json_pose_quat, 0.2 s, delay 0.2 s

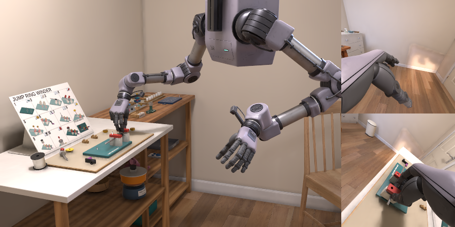R 399 -382 88, -1 3 -100, 63 78 2, 15, tips 15 32 124, 22 62 125, 5 61 125, -12 42 56, -28 39 51. L 243 364 164, 72 -6 -69, -24 -95 -17, 96, tips 15 12 123, 26 -105 124, 5 -106 125, -16 -106 122, -40 -102 103. Base. Camera 794 1479 619, -31 -92 -24, -95 33 -2
{"right": {"position": [0.399, -0.382, 0.088], "rotation": [0.008, -0.334, -0.942, -0.015], "gripper": 0.015, "thumb": [0.015, 0.032, 0.124], "index": [0.022, 0.062, 0.125], "middle": [0.005, 0.061, 0.125], "ring": [-0.012, 0.042, 0.056], "little": [-0.028, 0.039, 0.051]}, "left": {"position": [0.243, 0.364, 0.164], "rotation": [0.032, -0.907, 0.147, -0.394], "gripper": 0.096, "thumb": [0.015, 0.012, 0.123], "index": [0.026, -0.105, 0.124], "middle": [0.005, -0.106, 0.125], "ring": [-0.016, -0.106, 0.122], "little": [-0.040, -0.102, 0.103]}, "base": [0.000, 0.000, 0.000]}

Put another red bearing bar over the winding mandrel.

{"right": {"position": [0.399, -0.382, 0.079], "gripper": 0.000, "thumb": [0.016, 0.051, 0.117], "index": [0.021, 0.051, 0.122], "middle": [0.005, 0.052, 0.121], "ring": [-0.012, 0.043, 0.056], "little": [-0.028, 0.040, 0.051]}}
